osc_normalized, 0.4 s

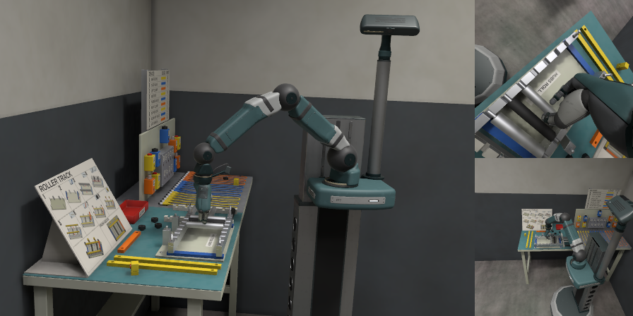R 196 -520 82, -59 3 -81, 80 -11 -59, 12, tips 16 28 124, 16 66 126, 6 43 73. Base. Camera 1882 -541 628, -98 7 -19, 7 100 4

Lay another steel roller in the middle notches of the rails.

[0.002, 0.000, 0.034, 0.000, 0.000, 0.000, 0.74, -0.007, 0.002, 0.000, -0.006, 0.003, 0.001, 0.000, 0.000, 0.000, 0.000, 0.000, 0.000]
